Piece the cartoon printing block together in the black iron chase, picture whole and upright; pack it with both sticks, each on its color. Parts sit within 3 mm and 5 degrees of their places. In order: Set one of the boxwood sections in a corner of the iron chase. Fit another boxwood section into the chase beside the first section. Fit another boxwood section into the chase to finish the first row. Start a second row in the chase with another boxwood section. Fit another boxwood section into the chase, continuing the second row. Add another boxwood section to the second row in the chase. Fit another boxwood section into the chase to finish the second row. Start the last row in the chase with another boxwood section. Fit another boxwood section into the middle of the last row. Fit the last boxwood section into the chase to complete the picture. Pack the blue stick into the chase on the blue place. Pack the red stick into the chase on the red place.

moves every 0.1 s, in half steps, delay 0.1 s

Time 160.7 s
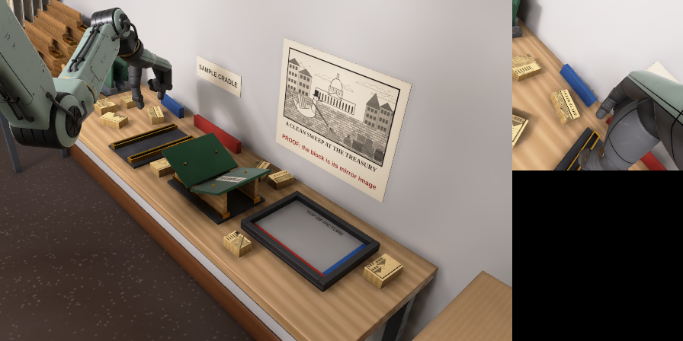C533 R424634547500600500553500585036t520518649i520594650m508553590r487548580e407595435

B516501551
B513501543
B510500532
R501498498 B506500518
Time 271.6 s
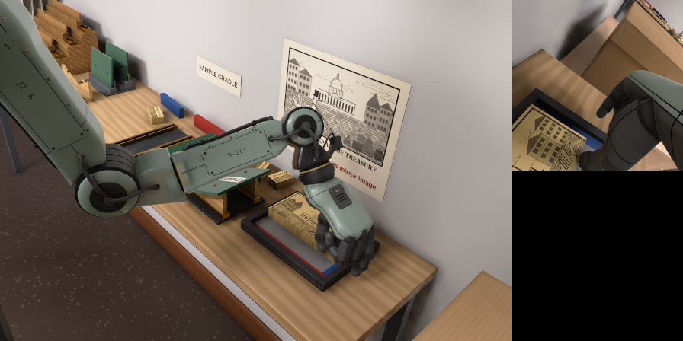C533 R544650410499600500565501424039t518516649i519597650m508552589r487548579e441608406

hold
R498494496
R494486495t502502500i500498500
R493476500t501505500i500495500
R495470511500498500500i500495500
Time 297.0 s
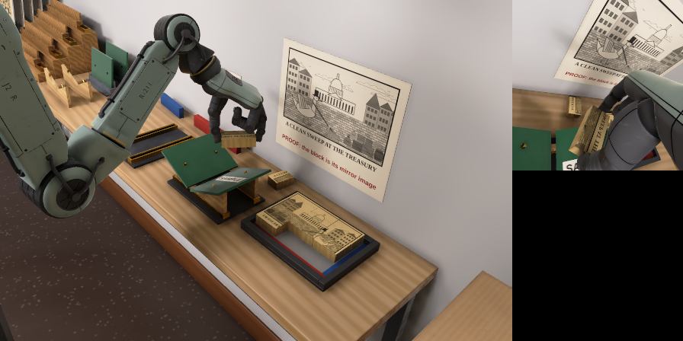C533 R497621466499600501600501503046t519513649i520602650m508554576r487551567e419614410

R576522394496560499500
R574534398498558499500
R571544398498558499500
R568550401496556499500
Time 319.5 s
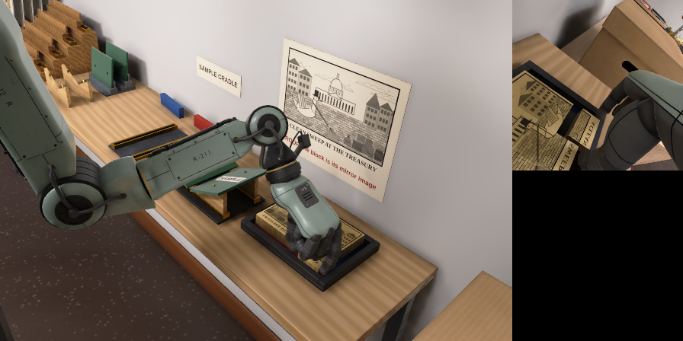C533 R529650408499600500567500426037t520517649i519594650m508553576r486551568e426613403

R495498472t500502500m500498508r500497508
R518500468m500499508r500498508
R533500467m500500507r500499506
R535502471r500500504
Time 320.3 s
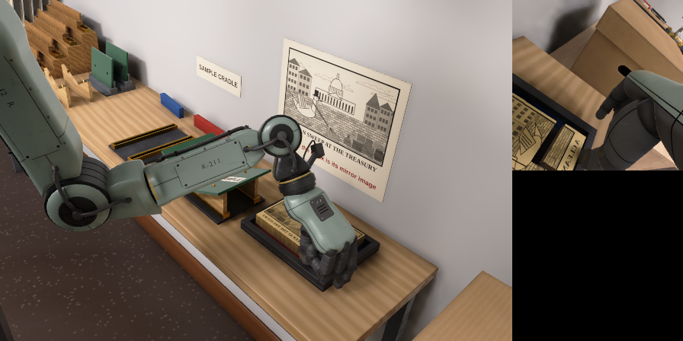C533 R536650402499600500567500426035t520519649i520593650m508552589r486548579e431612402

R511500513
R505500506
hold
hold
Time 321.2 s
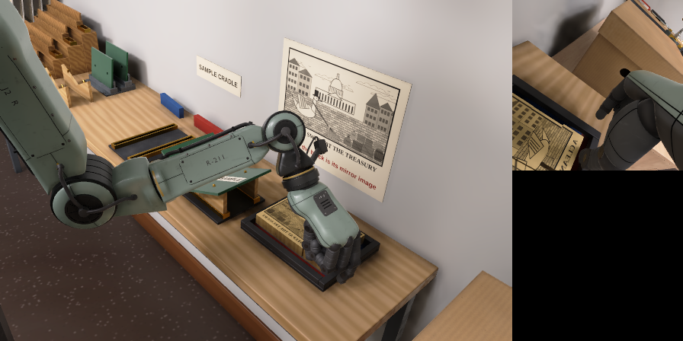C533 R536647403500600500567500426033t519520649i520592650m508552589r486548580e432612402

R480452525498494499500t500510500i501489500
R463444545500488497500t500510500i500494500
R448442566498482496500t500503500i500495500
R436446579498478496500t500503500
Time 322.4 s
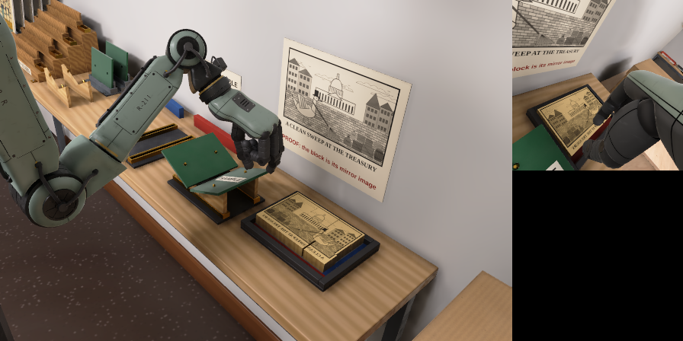C533 R501622452513599500592488463014t520532649i520580650m508552589r486548580e414615406

R436502609502472494500
R439502609504472495500
R439502609504472495500
R439502609505472494500
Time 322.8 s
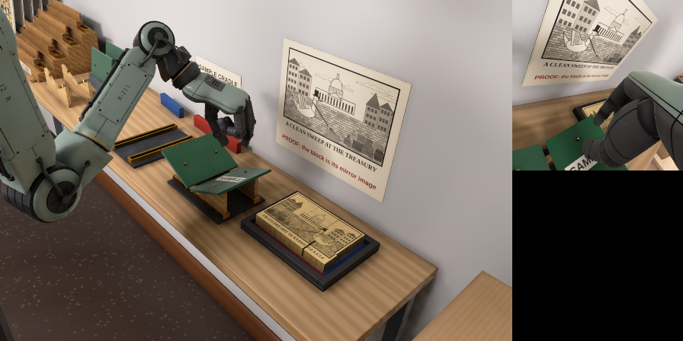C533 R488622476518598504597483482014t520532649i520580650m508552589r486548580e412615410

R437502608505472494500
R437500608505470496500
R437500608505470496500
R439502609506472495500
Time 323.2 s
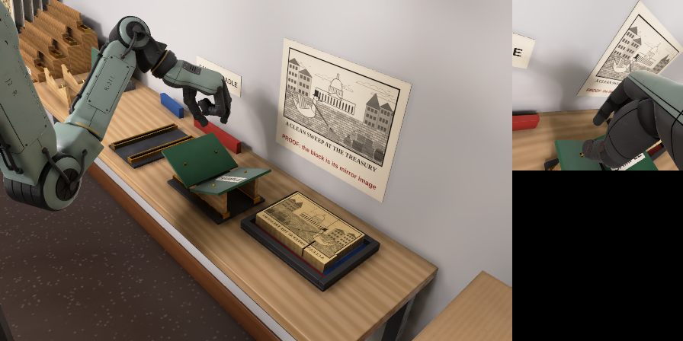C533 R474622499521597510598478503014t520532649i520580650m508552589r486548580e410613417

R439504609506472495500
R441506610506470495500
R441512610506470495500
R443518610506472495500
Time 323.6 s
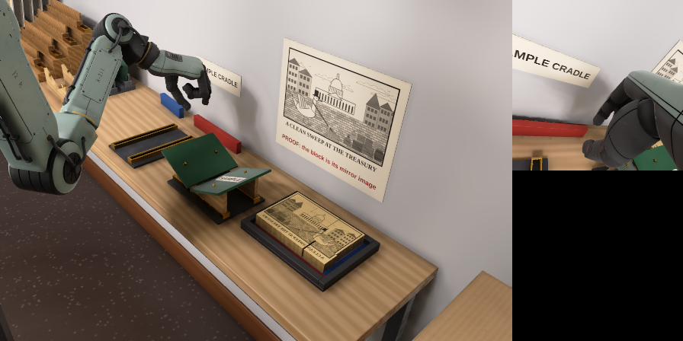C533 R461623523523596518594473522014t520532649i520580650m508552589r486548580e408611425

R448524610508472496500
R452530608507472497500
R455538608507474497500
R455542608508474496500
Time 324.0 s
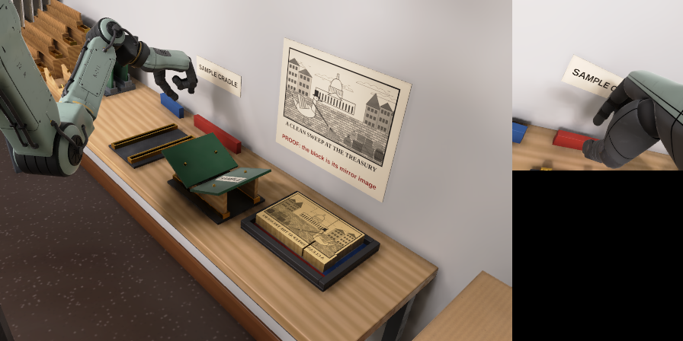C533 R450628547522594525587469539014t520532649i520580650m508552589r486548580e407608436

R459544601508474496500
R466544589507478497500
R475542566506484499500
R484534540504488501500
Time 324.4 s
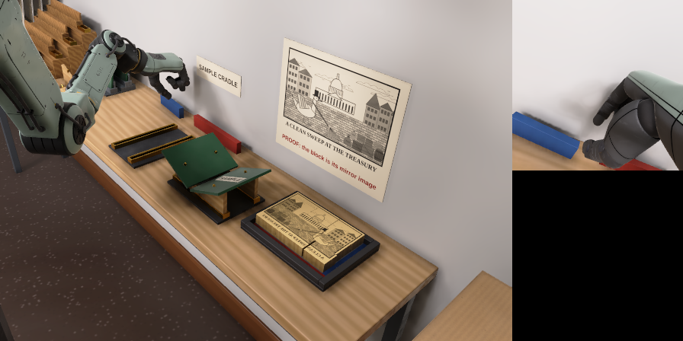C533 R442638568520593532578465552014t520532649i520580650m508552589r486548580e406603445

R492520519
hold
hold
hold
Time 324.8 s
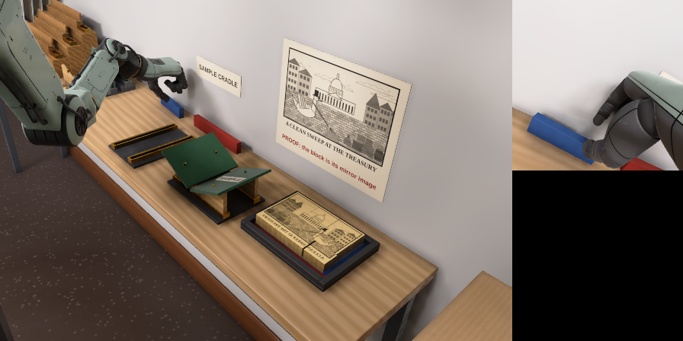C533 R440641572519592534576464554014t520532649i520580650m508552589r486548580e406602446

R505518506
R510534510
R510540510
R505538506
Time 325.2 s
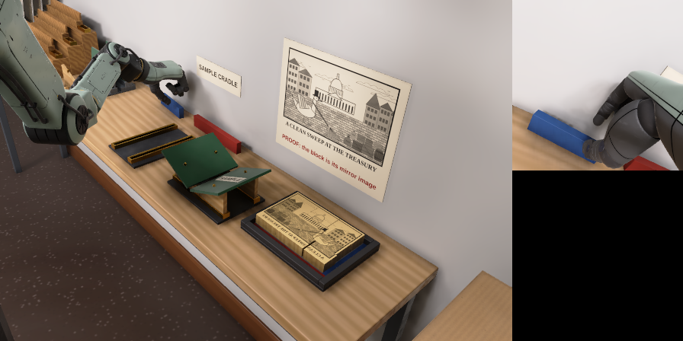C533 R442646573519592534576465554014t520532649i520580650m508552589r486548580e407601448

R500530503
R499522502t500501500i501497500
R500512500t500505500i501494500
R500504500i501494500
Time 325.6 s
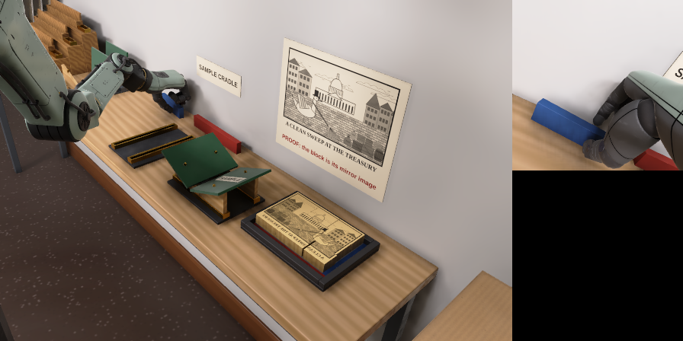C533 R442653574519592534576465554013t520533649i521578650m508552589r486548580e407601449

R500502500t500504500i501494500
Rt500504500i501494500
Rt499504500i500494500
R500498500t499500500i500498499
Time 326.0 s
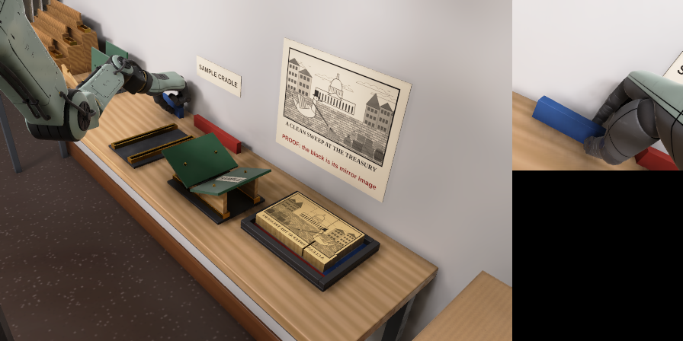C533 R442653574519592534576464554005t520538649i522572651m508552589r486548580e407601449

Rt500505499i500494498r500500499
Rt501510497i501490496m500500497r500500496
Rt502514496i502488496m500500496
Rr500500496
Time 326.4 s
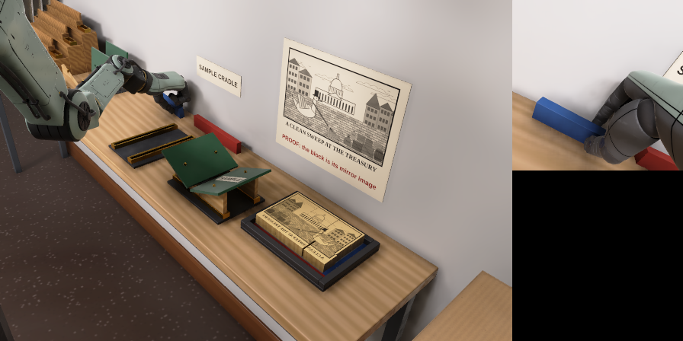C533 R442653574518592534576465554003t519538649i522569650m508552588r486548577e407601449

R500498500t502514496i502488496m500500496r500500497
R501484498m500500496r500500497
R501470496500498500500m500500496r500501497
R501464481500494500500m500500496r500501497
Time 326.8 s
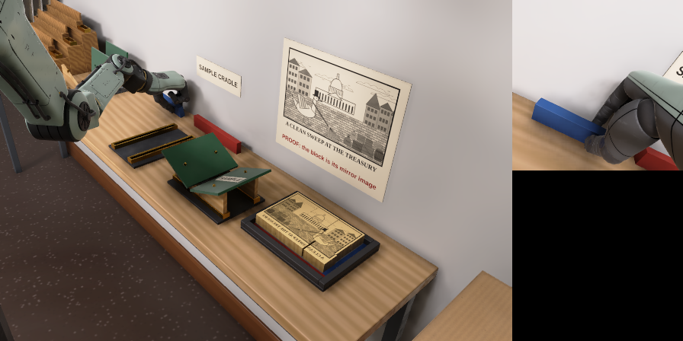C533 R442650574518592534576464554003t519539649i522569650m508552583r486548573e407601448

R501466464500490500500
R502486452500488500500m500500496r500501497
R502506452500488500500
R500522466500490500500
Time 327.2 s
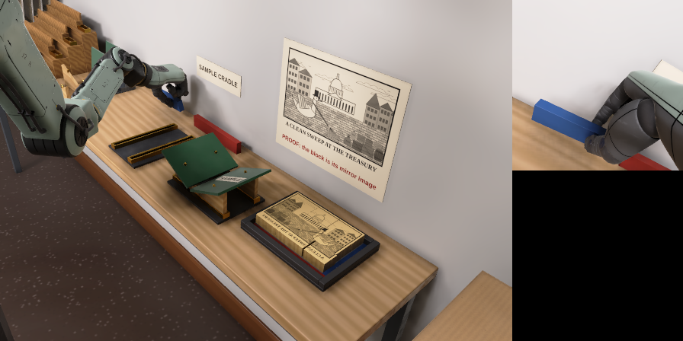C533 R442646565516592535572464560003t519539649i522569650m509552578r486550570e408607436

R500526483m500501498r500501498
R500526493
R501522498
R500514500
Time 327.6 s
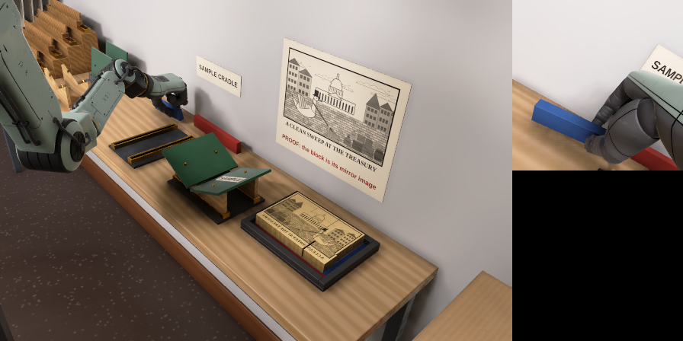C533 R442651562515592536569464563003t519539649i522569650m509553576r486551568e408608434

R500508500t502510497i501491497r500501500
R500504500t501503499i501497499r500501500
Rt500499500i500501500r500499500
R500500500r500499500
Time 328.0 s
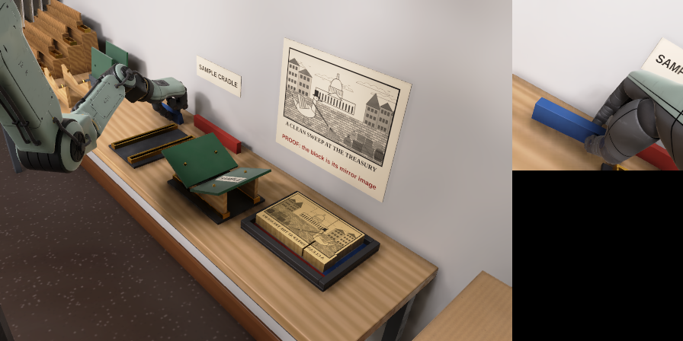C533 R442653562515592536570464562004t519538649i522569650m509553576r486552567e408608434

Ri500501500
Rt500499500i500501500
Rt500497500i499503500
Rt500496500i499504500
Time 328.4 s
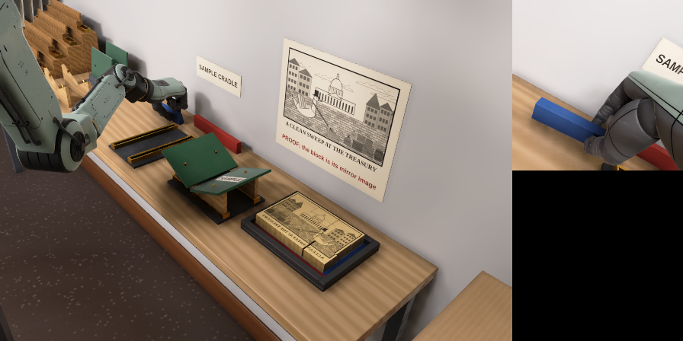C533 R442653562515592536570464562007t519537649i522571650m509553576r486551568e408608434

Rt500498500m500500502r500500502
Rt500501500i500503500r500499504
Rm500500502r500499504
Rm500501504r500499504
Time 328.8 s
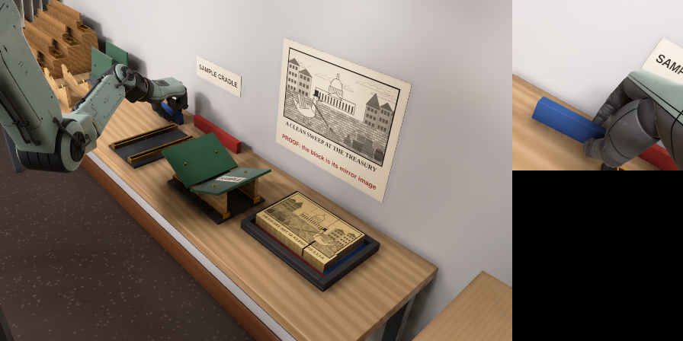C533 R442653562515592536570464562011t519535649i521576650m509553577r486550570e408608434

Rm499501505r500499505
Rm499500506r500499506
Rm499501505r500499505
Rm500498506r500500504
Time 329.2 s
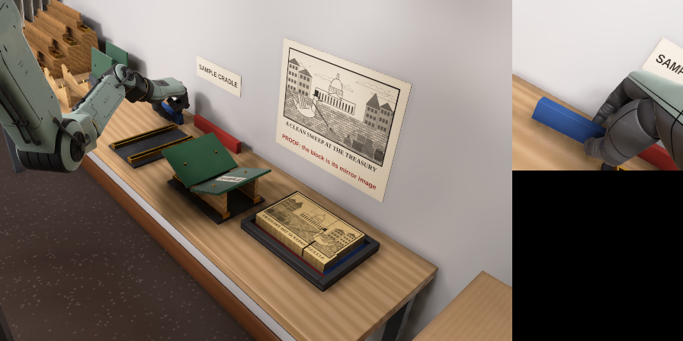C533 R442653562515592536570464562010t519536649i521576650m508554583r486549576e408608434

hold
R500498500i499500500m500499504
R500494500
R500488500t500498500i499502500
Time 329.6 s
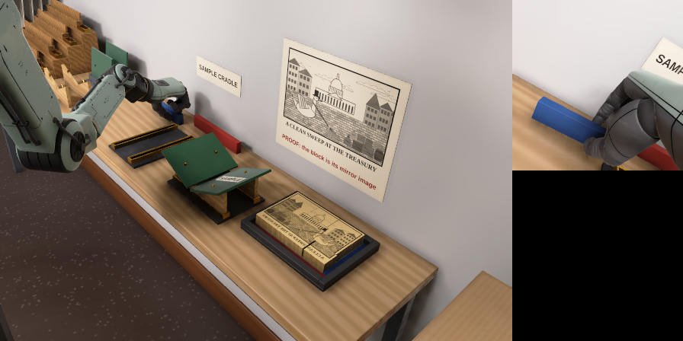C533 R442652562515592536570464562010t519536649i521576650m508552589r486549579e408608434

R500478500499500502500t500497500i499503500
R499468504496500502500i500503500
R495456514485502507500
R489452522473504510500i500501500
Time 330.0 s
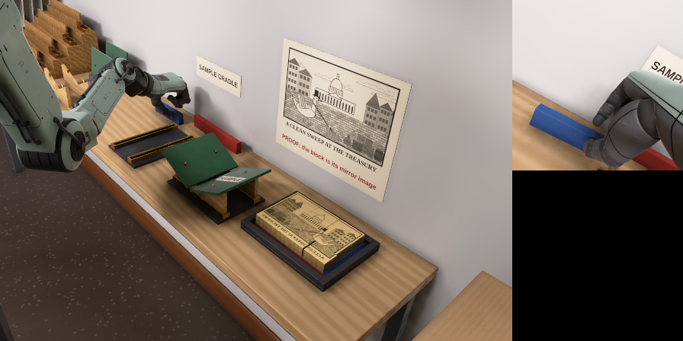C533 R442647562513593534570467563014t519533649i520579650m508553589r486549579e408607437

R483460530464502516500
R481472533458502517500
R484484526465502514500
R489496515476500510500
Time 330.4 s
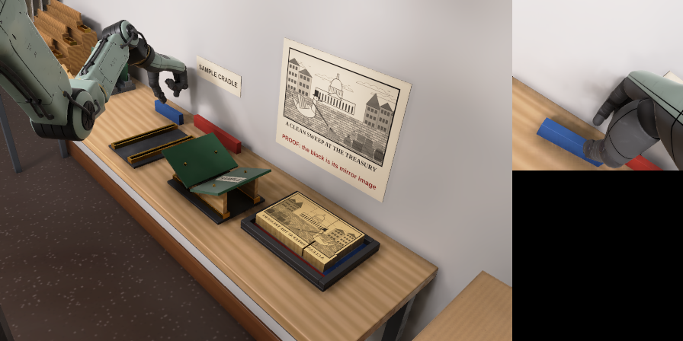C533 R438639568503600508574492567014t519533649i521579650m508553589r486549579e410595456

R496502505
hold
R500500500
hold
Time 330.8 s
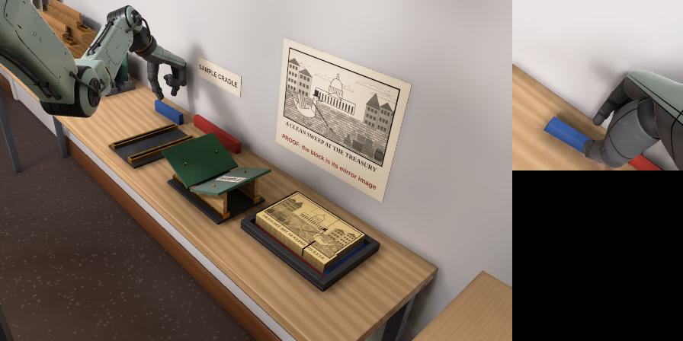C533 R437640569500600500574500567014t519533649i521579650m508553589r486549579e410593460

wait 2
R500516500
R503534500500498500500
R501542498499496502500
R501538498
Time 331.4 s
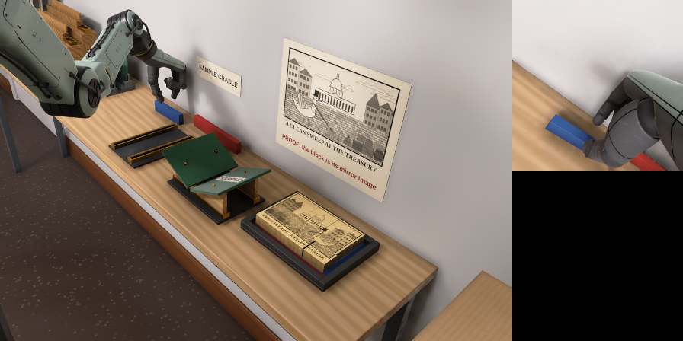C533 R437645569500600500573500568014t519533649i521579650m508553589r486549579e410593459

R501530498
R500522500t501502500i500498500
R500512500t500506500i500495500
R500504500
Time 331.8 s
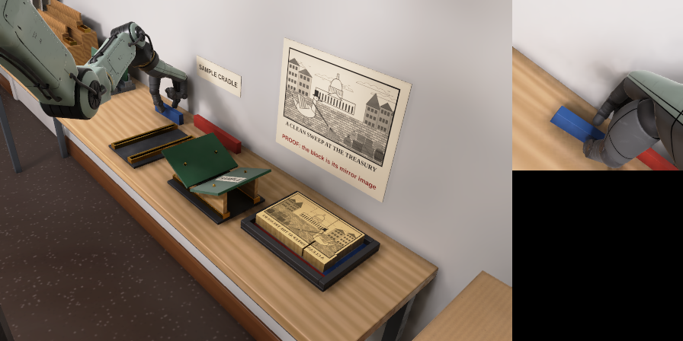C533 R437651568499600500573501569013t519533649i521578650m508553589r486549579e410594459

Rt500505500i500495500
R500500500t500505500i500495500
R500500500t500504500i500495500
Rt500502500i501494500
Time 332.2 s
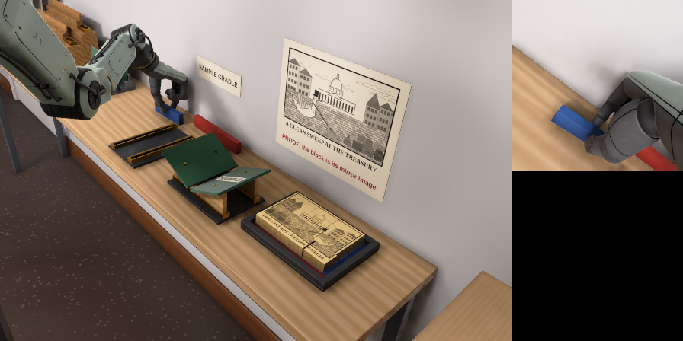C533 R437651568499600500573501569004t519540649i521573650m508553589r486549579e410594459

Rt501504499i501495499
Rt501509497i501491497m500500496r500500497
Rt501514495i502488495
Rt501513496r500500496
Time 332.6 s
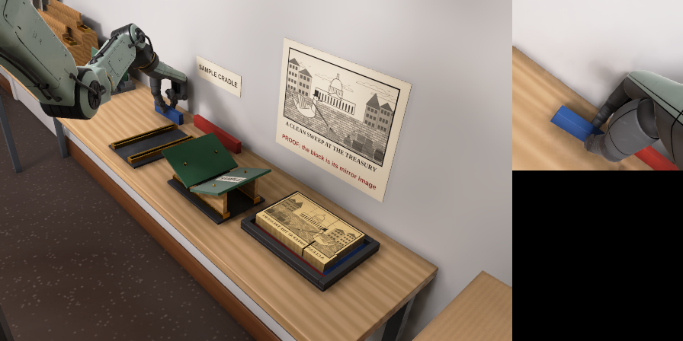C533 R437651568499600500573501569002t520540649i521571650m508553587r486549578e410594459

R500496500t501514496i502487496m500500496r500500497
R502480497r500500497
R506462492500502500500m500500496r500500497
R519446477500506500500m500500496r500501497
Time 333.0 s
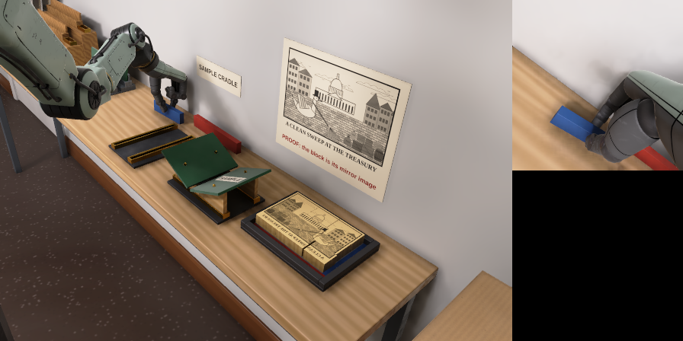C533 R438648568499600500573500568002t519541648i521571650m508553583r486549574e410594458

R533438457500512500500
R547438435498520499500t502513496m500500497r500501497
R561442418498524499500m500500497r500501497
R569450407497528500500
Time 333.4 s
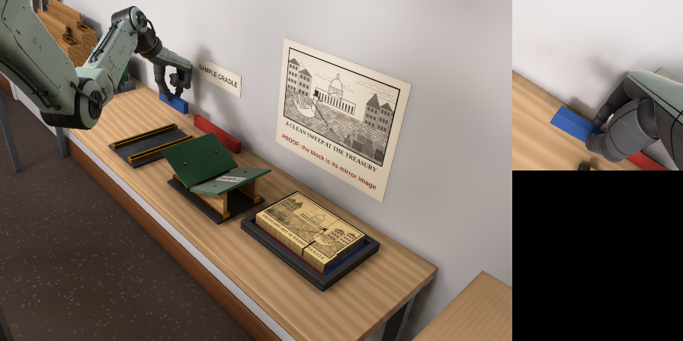C533 R446635557500600500580500560002t519541648i521571650m508553579r486550570e413599451

R572456404497530500500m500501497r500501498
R574462400498530499500
R575472399498530499500
R576482397497532500500
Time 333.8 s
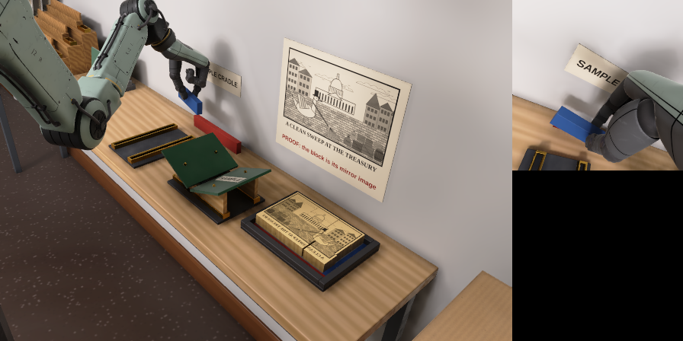C533 R462626536500600501591500541002t519541648i521571650m508554576r486551568e417604441

R578488396497532500500
R578494396497532500500
R579498394497532500500
R579500394497532500500
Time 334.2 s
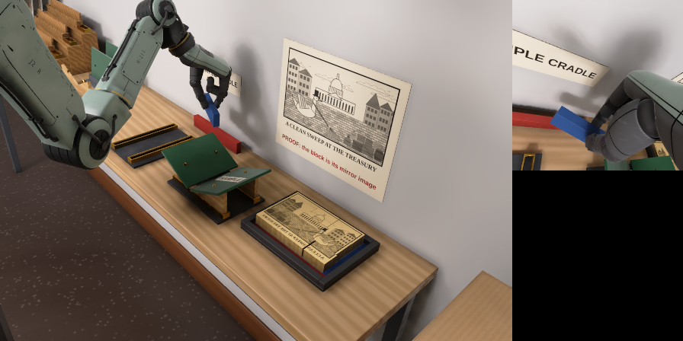C533 R478623513499600501598501518002t519541648i521571650m508554576r486551568e421608432

R578502396498532499500
R578502396498532499500
R578500396498532499500
R579500394498532499500
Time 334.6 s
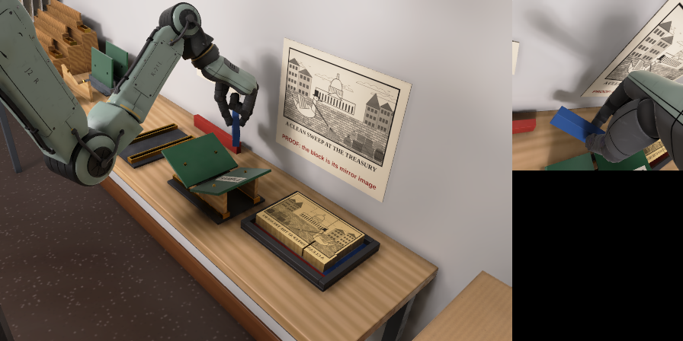C533 R495623490499600501600501495002t519541648i521571650m508554576r486551568e425609425

R579500394498532499500
R578502396497532500500
R578502396496532499500
R580504395497532498500t503513496r500501499
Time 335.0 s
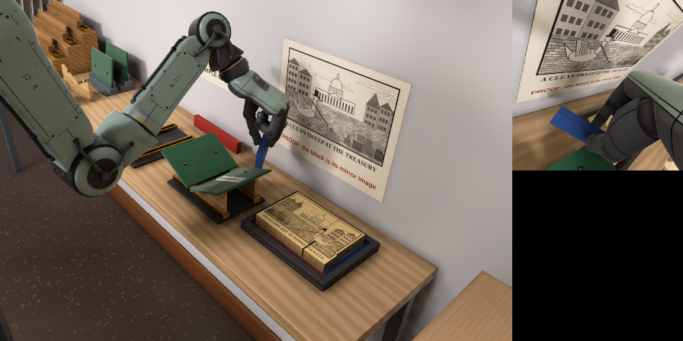C533 R512623468499600501596502471002t519541648i521571650m508554576r486551568e430609420

R579508397498532499500
R578514396498532499500
R576522397498530499500
R576528397498530499500
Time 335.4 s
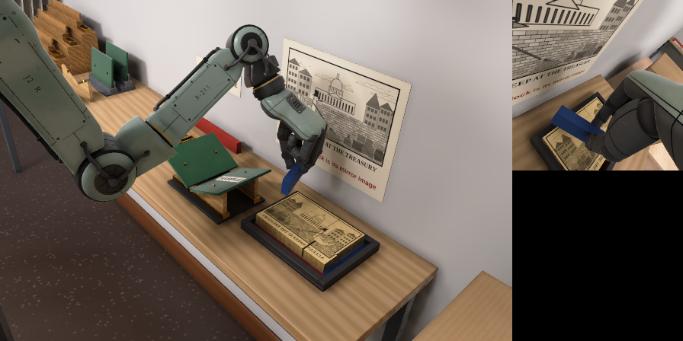C533 R529626445499600501586501449002t519541648i521571650m508554576r486552567e438608415

R575530399500530497500
R571534405500530497500
R565536413498528499500
R549532432498520499500
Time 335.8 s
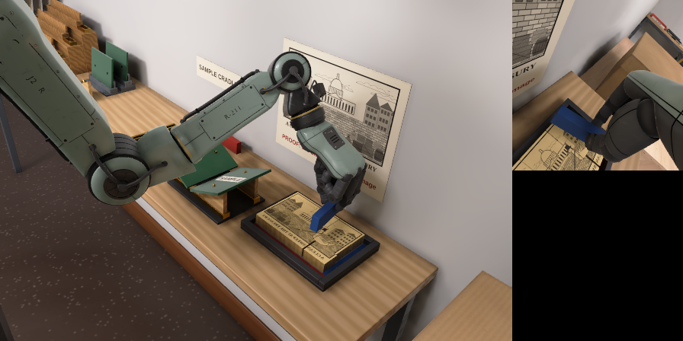C533 R545633424499600501573502432002t519541648i521571650m508554576r486552567e447605411

R533526455498514499500
R516516477
hold
hold
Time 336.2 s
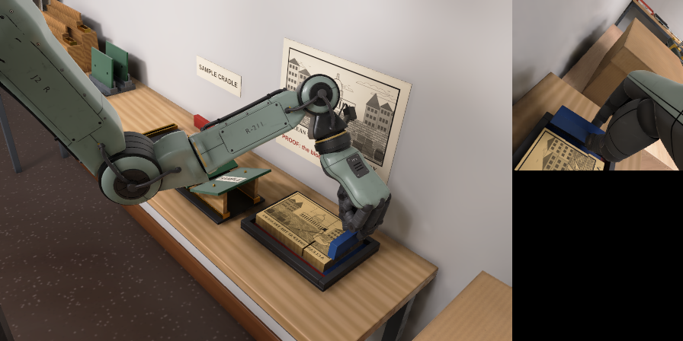C533 R551638415499600501567502426002t520541648i521571650m508554576r486552567e449604410

R500500500500500497500
hold
hold
R497512498495502496500
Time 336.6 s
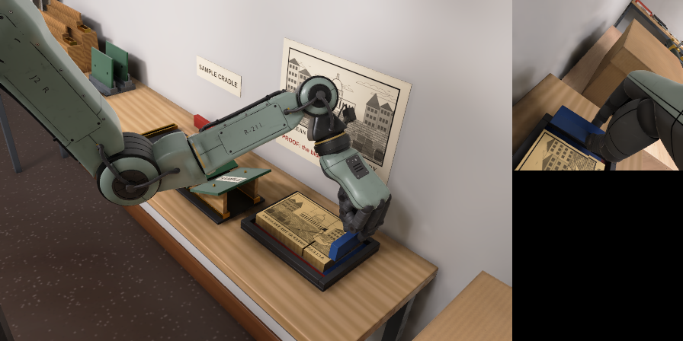C533 R551638415500600501567501426002t520541648i521571650m508554576r486552567e449604410

R494526495495504494500
R494530498496502495500
R497524500
R495516504
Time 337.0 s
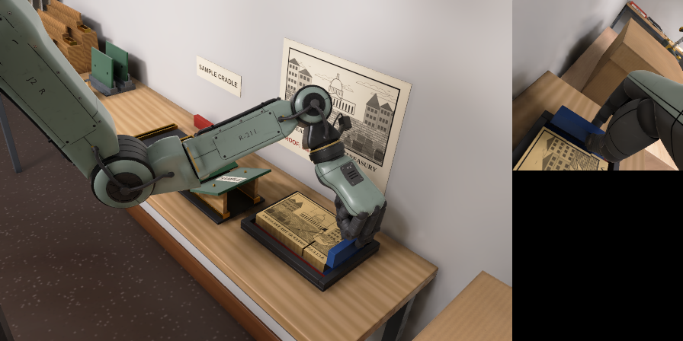C533 R550643415503600498566496425002t520541648i521571650m508554576r486552567e446606409

R493508507
R491502509
R494500505
R498502503
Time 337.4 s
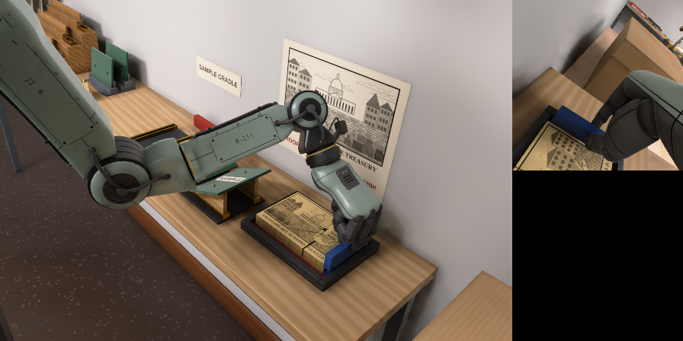C533 R549644416503600498566496425002t520541648i521571650m508554576r486552567e444607410

hold
R500504500
R501506498
R501508498
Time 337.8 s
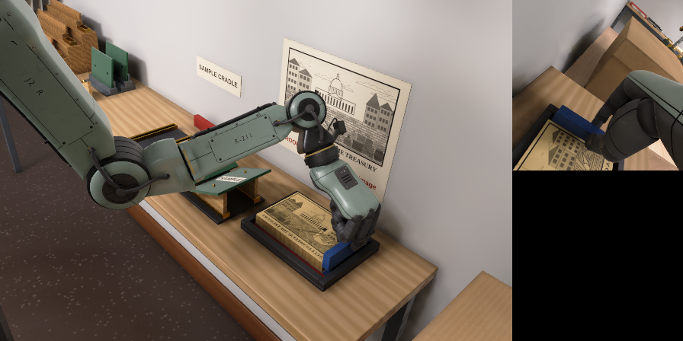C533 R549645416503600498566496425002t520541648i521571650m508554576r486552567e444607409

R501508498
R504508501
R506508505
R505506504
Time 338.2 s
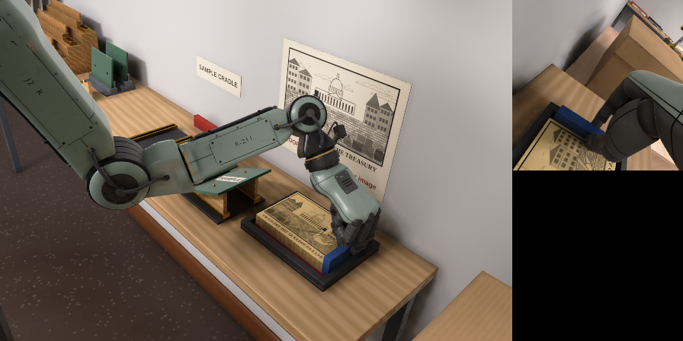C533 R550647416503600498566496425002t520541648i521571650m508554576r486552567e445606410

Rt502509498i502489497
Rt501503499i501496499
R500502500t500499500i500501500
R500502500
